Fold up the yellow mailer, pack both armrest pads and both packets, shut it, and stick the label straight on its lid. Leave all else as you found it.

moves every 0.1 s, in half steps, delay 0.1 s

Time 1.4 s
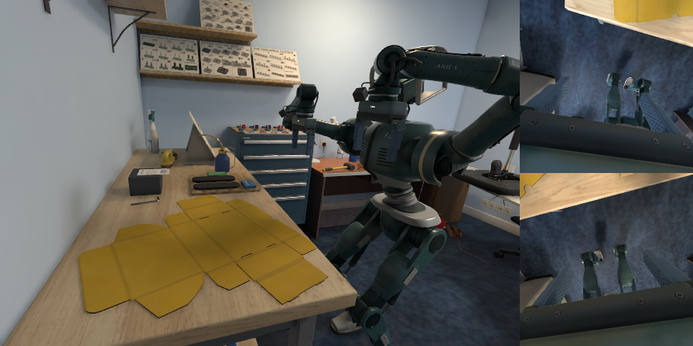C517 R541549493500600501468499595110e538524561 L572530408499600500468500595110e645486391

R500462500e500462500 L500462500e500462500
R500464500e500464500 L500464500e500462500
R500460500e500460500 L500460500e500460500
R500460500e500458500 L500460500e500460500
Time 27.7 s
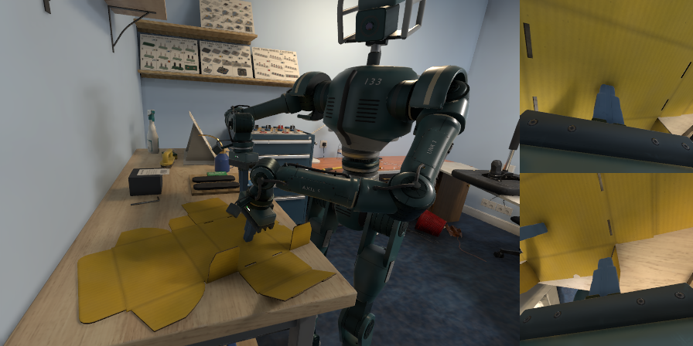C517 R488575444506599491442511580000e474524521 L496596403483596523444472578000e577545373

R390512560508500504500e506476550
R392520560506500504500e508482542
R396530562506500504500e508486536
R400540564506500504500
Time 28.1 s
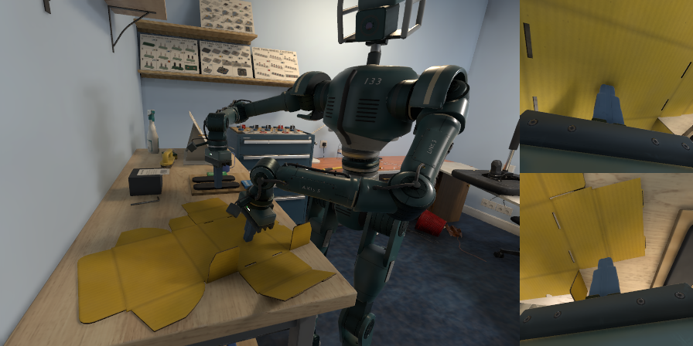C517 R465578457503600496441505581000e475518532 L496596403483596523444472578000e577545373

R406548562506500504500
R428566548504500504500
R456578528504500504500
R480566510
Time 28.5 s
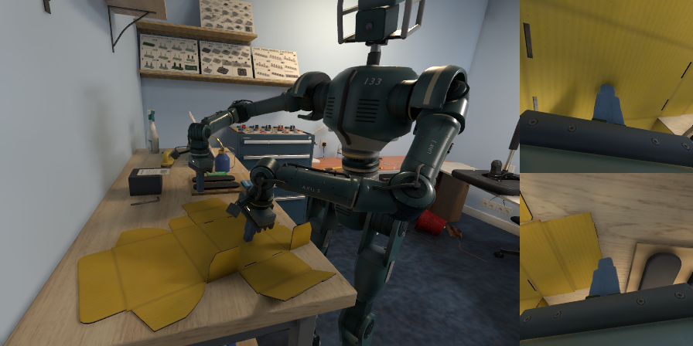C517 R448590469500600499441501581000e476518536 L496596403483596523444472578000e577545373

R496540498
R498518496500500500500
hold
R498508496
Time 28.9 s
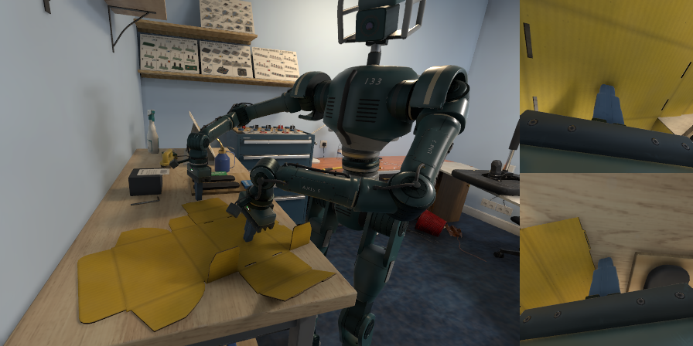C517 R447596469500600500441500581000e477521535 L496595403483596523444472578000e577545373

hold
R500508494
R504508486
R508506480
R508504478
R504498484
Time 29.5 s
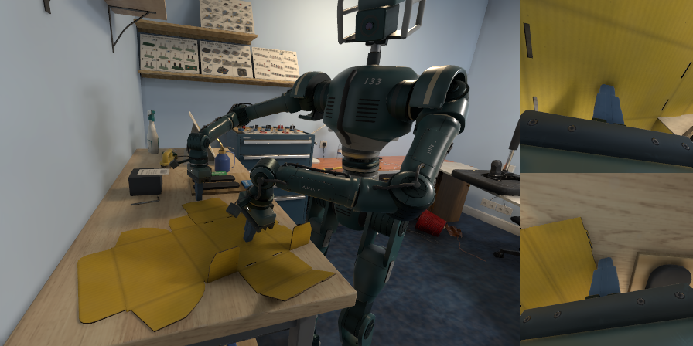C517 R448596468499600500441499581000e476522534 L496596403483596523444472578000e577545373

R502486490
R504472488
R508458482
R514452474
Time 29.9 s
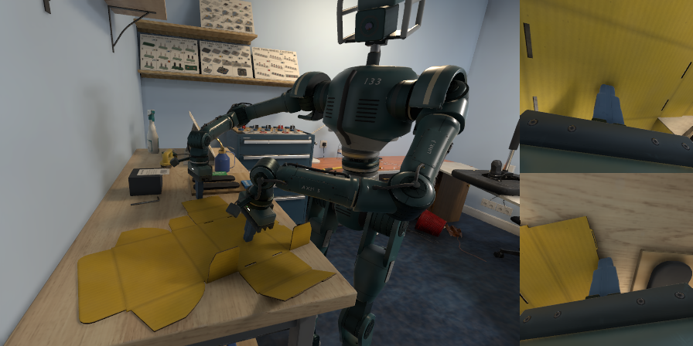C517 R448593467499600501441499581000e476521533 L496596403483596523444472578000e577545372

R522454462
R528458454
R534468448e490494474
R534482446e490498472
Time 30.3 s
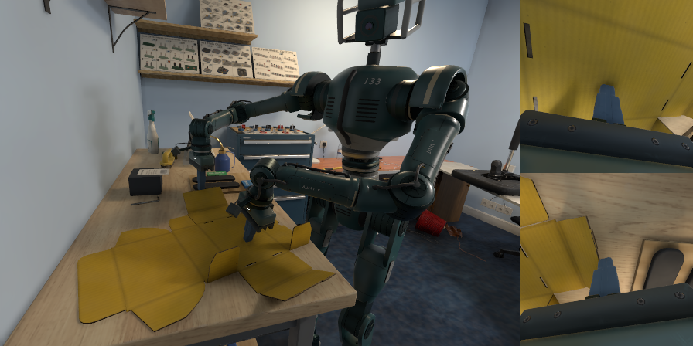C517 R452582462499600501442498581000e475519532 L496596403483596522444472578000e577545373

R526496458
R512496476
R498474486
R482456484
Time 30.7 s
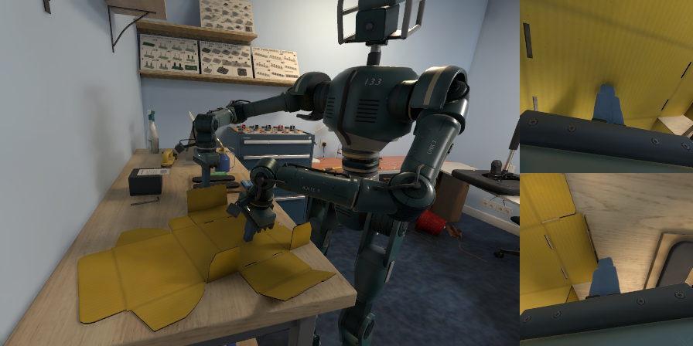C517 R457578454499600500441499581000e473518527 L496596403483596523444472578000e577546372

R452470460
R424502434
R420540426500500498500
R430568434
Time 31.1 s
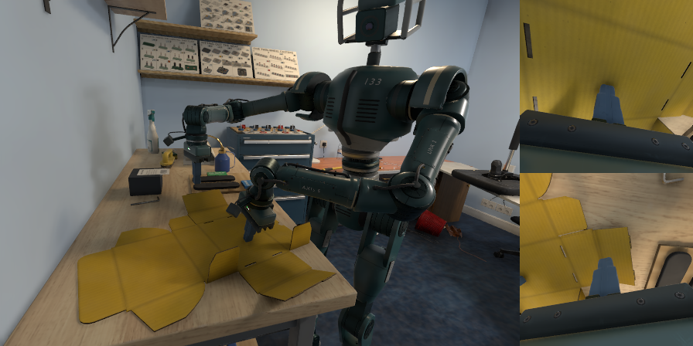C517 R448573446500600500441500581000e471518517 L496595403483596523444472578000e577545372

R450596454
R472610472e514534446
R488588486
R496548490
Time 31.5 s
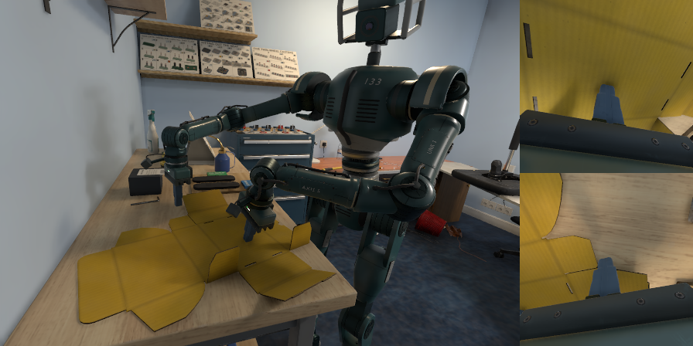C517 R438590436501600500441500581000e473524501 L496595403483596523444472578000e577545373

R504524488
R508510484
R508504486
R504498490
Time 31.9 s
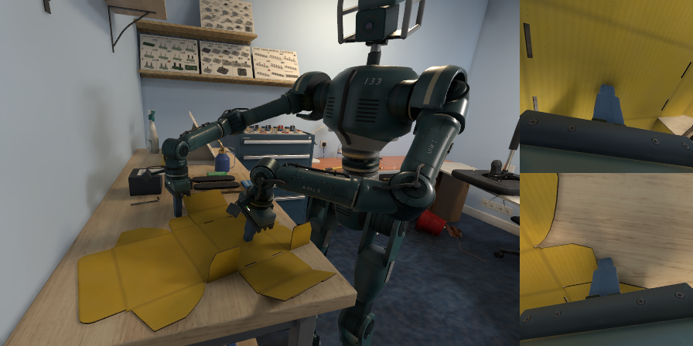C517 R439596434500600500441500581000e474526498 L496596403483596523444472578000e577545373

R502484490494500494500
R504470486486500490500
R510460480480498486500
R516458472478498484500
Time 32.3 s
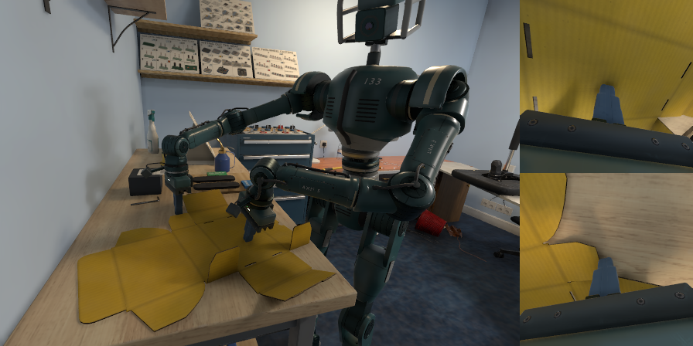C517 R440593433502600496442505581000e473525499 L496596403483596523444472578000e577545373

R526460458478500484500
R534464446482500486500
R544480434488498490500
R544492434
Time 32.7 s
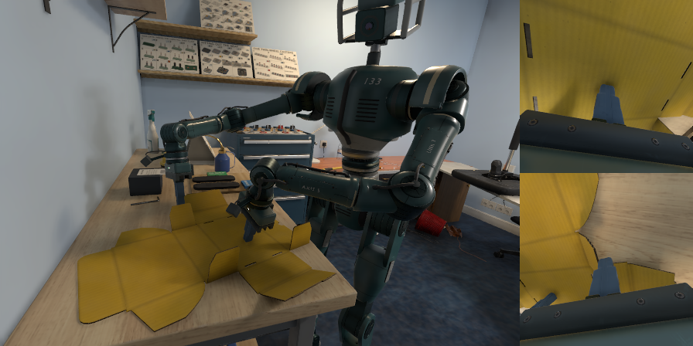C517 R445583426512598482443522579000e473524501 L496596403483596522444472578000e577545373

R542510436502500500500
R536528442506500504500e510504444
R528546454508500504500e514508452
R518556468508500504500e516512458
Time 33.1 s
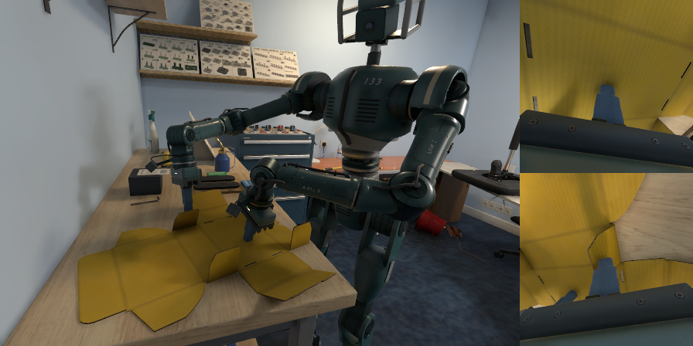C517 R454584413512598482442521579000e475525492 L496596403483596523444472578000e577545373

R508552484508500504500
R502540494508500504500
R500524496
R496504490502500502500
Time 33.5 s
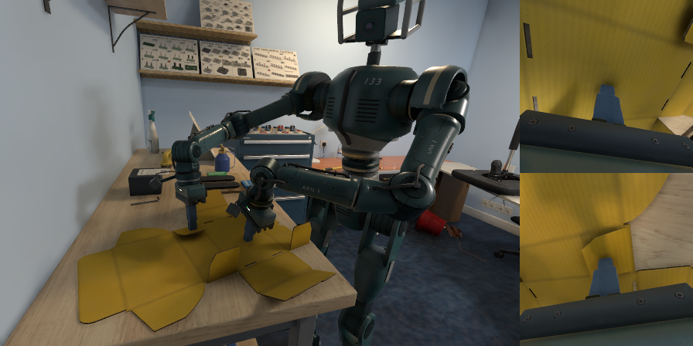C517 R457593409509599488442515580000e478528484 L496596403483596523444472578000e577545373

R484470468500502510500
R464442450500502518500
R432454464504502522500
R410486496506500522500
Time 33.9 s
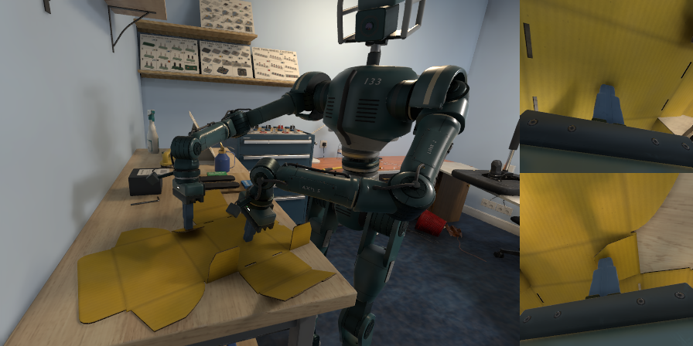C517 R454587403501599489441510581000e478524479 L496596403483596523444472578000e577545373

R422510532508500512500
R452520550508500500500
R476516538
hold
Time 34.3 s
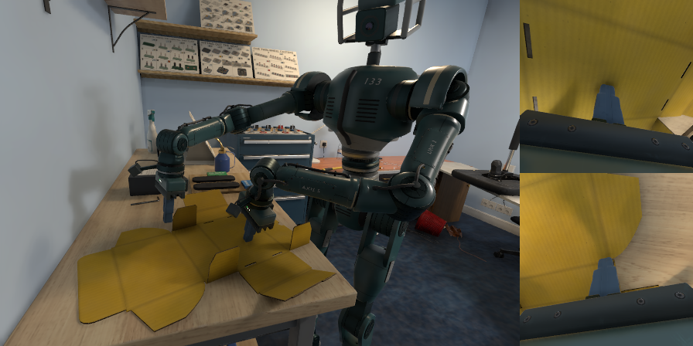C517 R440586407492600494441500581000e478521476 L496596403483596523444472578000e577545373

R496506500
hold
hold
hold
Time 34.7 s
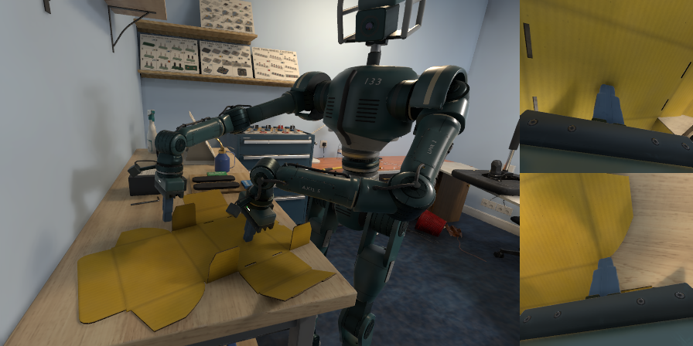C517 R439587409492600494441500581000e478522477 L496596403483596523444472578000e577545373

R504506502502500498500
R512506506
R516488510500500500500
R522472516498500502500
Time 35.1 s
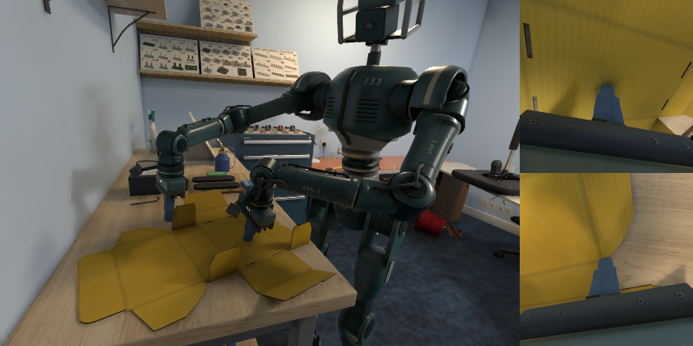C517 R440587410492600495441500581000e478522478 L496596403483596523444472578000e577545373

R532464524496500504500e476490564
R542462532496500506500e476486570
R554472542496500506500
R560486546496500506500
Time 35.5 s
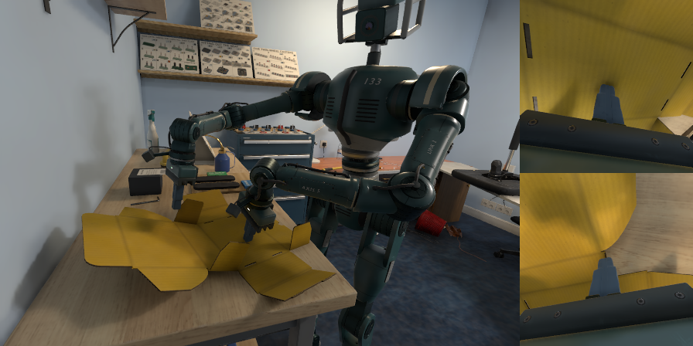C517 R446578414487599491441500581000e473519491 L496596403483596523444472578000e577545373

R560504546496500506500
R556516542496500504500
R544524532498500502500
R530520524500500500500
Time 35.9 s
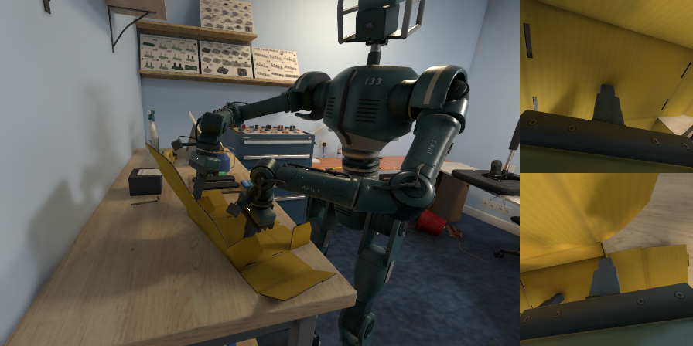C517 R458575423480597485441500581000e471520505 L496596403483596523444472578000e577545373

R536490528504500494500
R552460538510500486500
R572466552510500486500
R588492564510500486500e500490540
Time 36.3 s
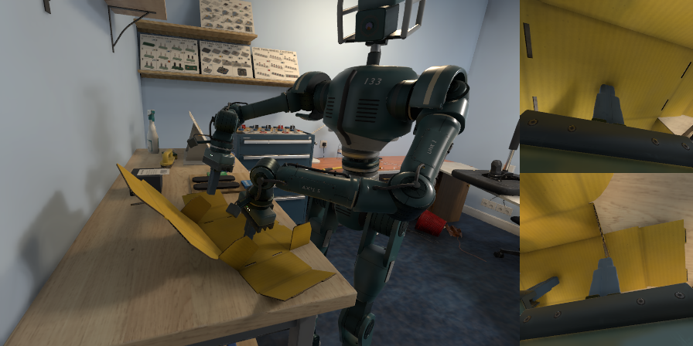C517 R468572430483598488441500581000e471520511 L496596403483596523444472578000e577545373

R596508572510500486500
R598508572510500486500
R600510574510500486500
R594512570510500486500
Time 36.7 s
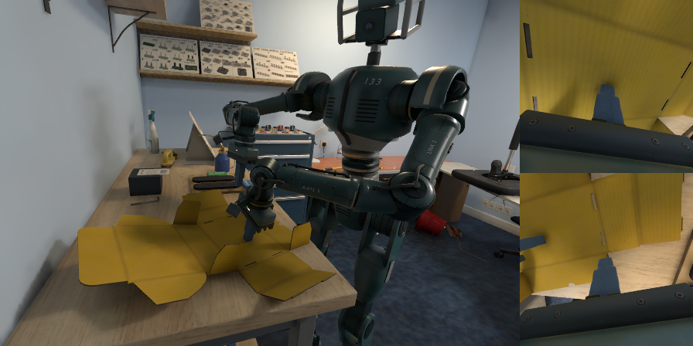C517 R489571445492600494441500581000e472519520 L496596403483596523444472578000e577545373

R570532552508500488500
R542556530506500492500
R518574514
R504578504
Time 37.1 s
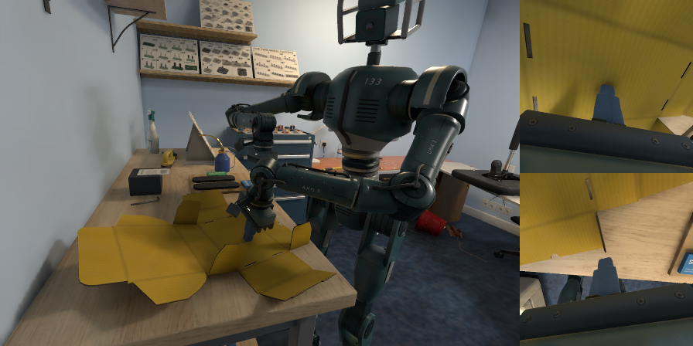C517 R504577456499600499441500581000e474523525 L496595403483596523444472578000e577545373

R498552500
hold
R496504498
hold
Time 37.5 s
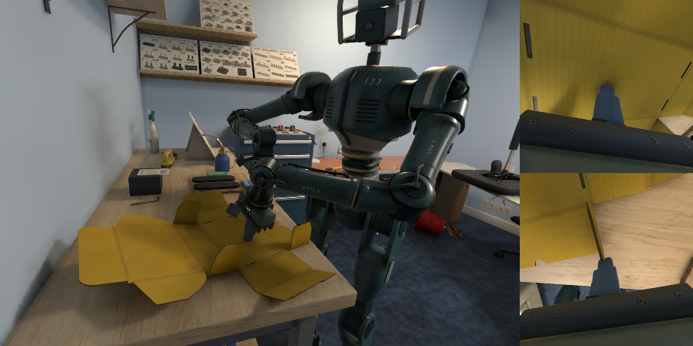C517 R505587457500600500441500581000e476527526 L496596403483596523444472578000e577545373

hold
R492504492
R488502486
R482486484
R472468480e488478490
